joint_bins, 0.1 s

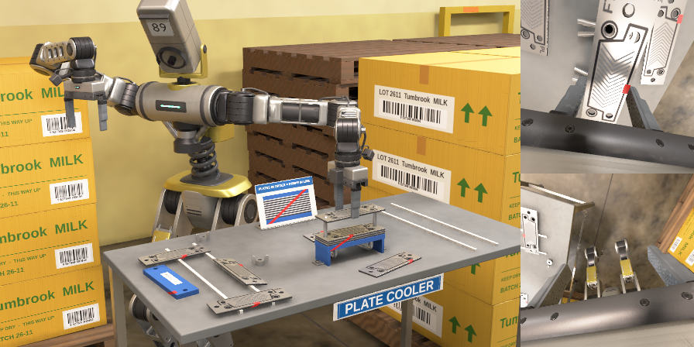R joints 122 25 -94 95 -60 97 -109, 398 -69 328, 0 0 -100, 0 -100 0, 110. L joints 97 114 -95 91 87 -92 127, 206 632 129, -1 0 -100, 50 87 0, 57. Torso joints 390. Base. Camera 1738 1299 658, -83 -50 -25, -51 86 -2

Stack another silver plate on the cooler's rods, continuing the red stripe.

128 128 128 128 128 128 128 255 128 128 125 128 128 131 128 90 128 128 128 128
